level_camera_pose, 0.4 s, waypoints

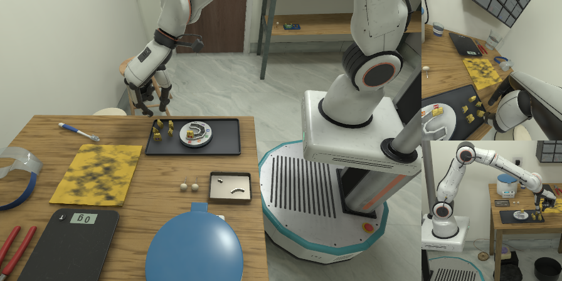R -194 446 524, -2 100 -2, -87 -2 -50, 7, tips 22 46 176, 23 87 178, 8 62 106, -14 57 94, -31 55 85. Base. Camera 528, -4 76 65, 100 5 0
R451612381498600498413498450007t500500500i500500500m500500500r500500500l500500500 B500500500

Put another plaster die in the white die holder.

R451624381491599495413490451008m499500500
